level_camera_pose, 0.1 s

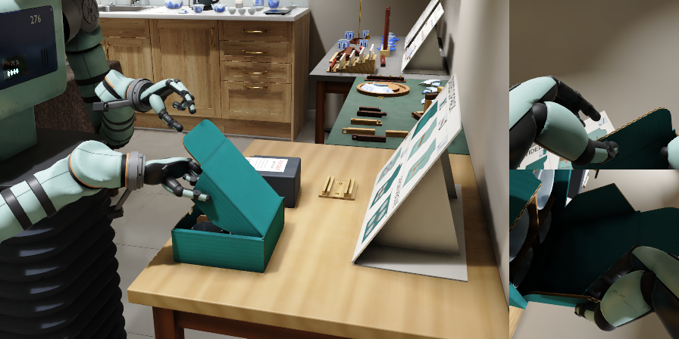R -82 385 861, 83 38 -41, 53 -27 80, 0, tips 13 28 103, 15 38 104, 5 38 52. L -131 284 971, 56 55 -62, -59 79 16, 19, tips 13 -18 105, 13 -61 106, 5 -37 62. Base. Camera 521, 0 37 93, 100 1 0
R480596465583538459553473580000t500500500i500500500m500500500 L467571493556555438441579516019t500500500i500500500m500500500 B500500500

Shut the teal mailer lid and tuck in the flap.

R480596465583538458553473580000t508523490i504483490 L470572490553559439435574516019
